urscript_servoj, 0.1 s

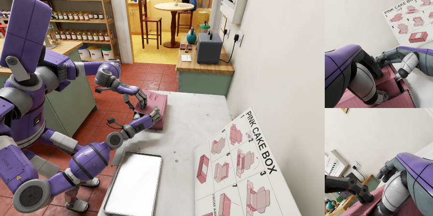R joints 87 32 -64 98 4 -5 132, 598 85 93, 3 100 -8, 97 -1 23, 63, tips 12 8 124, 21 85 125, 4 85 125, -11 91 121. L joints 106 50 -66 134 28 -80 80, 548 88 96, 43 -20 -88, -90 0 -44, 35, tips 14 -20 124, 21 -67 125, 5 -73 126, -12 -72 122. Torso joints 293. Base. Camera 751 -503 593, -11 77 -63, 99 14 0
servoj([1.5194, 0.5610, -1.1195, 1.7140, 0.0671, -0.0900, 2.3014]) # right
rq_move(89) # right
set_thumb([0.012, 0.008, 0.124]) # right
set_index([0.021, 0.085, 0.125]) # right
set_middle([0.004, 0.085, 0.125]) # right
set_ring([-0.011, 0.091, 0.121]) # right
servoj([1.8428, 0.8681, -1.1566, 2.3391, 0.4824, -1.4005, 1.3919]) # left
rq_move(163) # left
set_thumb([0.014, -0.020, 0.124]) # left
set_index([0.021, -0.067, 0.125]) # left
set_middle([0.005, -0.073, 0.126]) # left
set_ring([-0.012, -0.072, 0.122]) # left
set_torso([0.293])
set_base([0.000, 0.000, 0.0000])

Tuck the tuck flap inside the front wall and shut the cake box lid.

servoj([1.4668, 0.5520, -1.0647, 1.7008, 0.0146, -0.0348, 2.2535]) # right
rq_move(92) # right
set_thumb([0.015, 0.009, 0.124]) # right
set_ring([-0.012, 0.086, 0.122]) # right
servoj([1.8730, 0.8474, -1.1457, 2.3239, 0.5865, -1.4597, 1.3729]) # left
rq_move(207) # left
set_thumb([0.015, -0.024, 0.123]) # left
set_index([0.021, -0.070, 0.125]) # left
set_middle([0.004, -0.072, 0.125]) # left
set_ring([-0.012, -0.073, 0.122]) # left
set_base([0.000, 0.000, -0.0001])
